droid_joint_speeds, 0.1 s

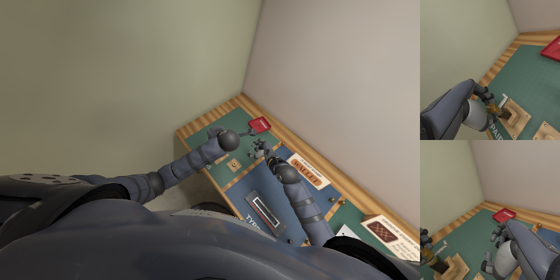R joints -10 27 -21 114 17 -36 65, 460 -114 119, 23 69 -68, 95 -31 0, 11, tips 18 28 106, 17 65 108, 7 43 74, -10 41 66, -21 39 59. L joints 18 4 -50 107 -21 -106 71, 452 39 145, 1 0 -100, -87 -49 -1, 16, tips 15 -29 124, 24 -59 125, 6 -62 126, -10 -43 56, -22 -41 51. Torso joints 859. Base. Head 12 60. Camera 116 14 734, 49 10 -86, 21 -98 0

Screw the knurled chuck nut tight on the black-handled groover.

[0.00, 0.00, 0.00, 0.00, -0.01, 0.00, 0.00, 0.88, 0.000, 0.000, 0.000, 0.000, 0.000, 0.000, 0.000, 0.000, 0.000, 0.000, 0.000, 0.000, 0.000, 0.000, 0.000, 0.00, 0.33, -0.03, 0.26, 0.42, 0.45, -0.55, 0.99, 0.000, 0.000, 0.000, 0.000, 0.000, 0.000, 0.000, 0.000, 0.000, 0.000, 0.000, 0.000, 0.000, 0.000, 0.000, 0.000, 0.000, 0.000, 0.00, 0.00, 0.00]
